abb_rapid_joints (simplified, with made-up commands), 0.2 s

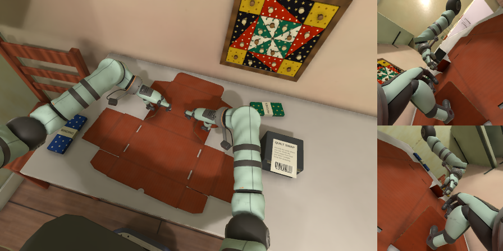R joints 49 19 -15 65 102 -87 -44, 582 -64 46, 12 30 -95, 8 95 31, 28, tips 14 11 90, 13 67 91, 5 37 62. L joints 49 22 -20 67 105 -83 -44, 581 67 46, 13 -30 -95, -9 95 -31, 28, tips 14 -12 90, 13 -68 91, 5 -37 62. Torso joints 254. Base. Camera 189 -165 659, 52 16 -84, 39 -92 6
T_ROB_R: MoveAbsJ [49.2,19.1,-15.3,65.4,102.4,-86.8,-44.0], v10, fine, tool0;
T_ROB_R: g_MoveTo 28.2;
T_ROB_R: Set_thumb [13.8,11.3,90.4];
T_ROB_R: Set_index [13.0,67.4,91.3];
T_ROB_R: Set_middle [5.0,36.8,62.2];
T_ROB_L: MoveAbsJ [49.4,22.4,-20.1,66.6,105.2,-82.5,-44.2], v10, fine, tool0;
T_ROB_L: g_MoveTo 27.7;
T_ROB_L: Set_thumb [14.2,-11.8,90.4];
T_ROB_L: Set_index [13.0,-67.6,91.4];
T_ROB_L: Set_middle [5.3,-36.6,62.3];
Set_torso [254.4];
Set_base [0.0,0.0,0.0];

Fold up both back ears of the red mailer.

T_ROB_R: MoveAbsJ [47.9,16.8,-14.7,63.5,100.8,-83.6,-48.1], v100, fine, tool0;
T_ROB_R: g_MoveTo 29.3;
T_ROB_R: Set_thumb [13.7,9.3,90.4];
T_ROB_R: Set_index [13.6,67.5,91.6];
T_ROB_R: Set_middle [5.0,36.7,61.4];
T_ROB_L: MoveAbsJ [48.1,20.2,-19.5,64.9,103.5,-79.4,-48.4], v80, fine, tool0;
T_ROB_L: g_MoveTo 30.0;
T_ROB_L: Set_thumb [14.5,-10.0,90.4];
T_ROB_L: Set_index [12.6,-67.4,91.4];
T_ROB_L: Set_middle [5.3,-36.6,62.4];
Set_base [-0.3,0.0,0.0];
